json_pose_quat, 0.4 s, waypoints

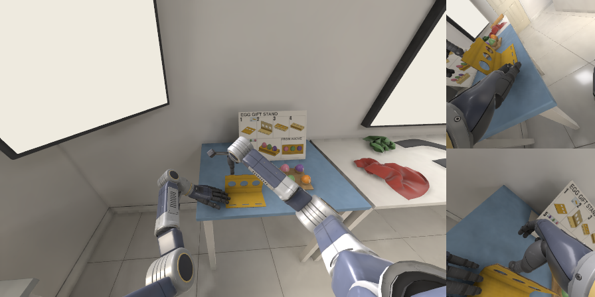R 633 -132 935, 5 -1 -100, 99 -11 5, 68, tips 15 6 125, 24 89 125, 6 89 125, -10 41 66, -22 39 59. L 529 -2 795, 0 -14 -99, 4 99 -14, 29, tips 56 -104 75, 27 -143 96, 4 -153 102, -18 -145 97, -39 -120 88. Camera 119 -14 1437, 80 -12 -59, -15 -99 0
{"right": {"position": [0.633, -0.132, 0.935], "rotation": [0.021, 0.744, 0.667, 0.016], "gripper": 0.068, "thumb": [0.015, 0.006, 0.125], "index": [0.024, 0.089, 0.125], "middle": [0.006, 0.089, 0.125], "ring": [-0.010, 0.041, 0.066], "little": [-0.022, 0.039, 0.059]}, "left": {"position": [0.529, -0.002, 0.795], "rotation": [0.003, 0.021, 0.997, -0.070], "gripper": 0.029, "thumb": [0.056, -0.104, 0.075], "index": [0.027, -0.143, 0.096], "middle": [0.004, -0.153, 0.102], "ring": [-0.018, -0.145, 0.097], "little": [-0.039, -0.120, 0.088]}}

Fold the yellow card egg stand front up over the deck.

{"right": {"position": [0.566, -0.125, 0.921], "rotation": [0.026, 0.744, 0.667, 0.022], "gripper": 0.071, "thumb": [0.015, 0.003, 0.125], "index": [0.024, 0.090, 0.126], "middle": [0.006, 0.090, 0.125], "ring": [-0.010, 0.041, 0.067], "little": [-0.021, 0.039, 0.059]}, "left": {"position": [0.527, 0.001, 0.788], "rotation": [-0.003, 0.019, 0.999, -0.044], "gripper": 0.014, "index": [0.027, -0.144, 0.097], "middle": [0.004, -0.134, 0.118], "little": [-0.040, -0.123, 0.085]}}
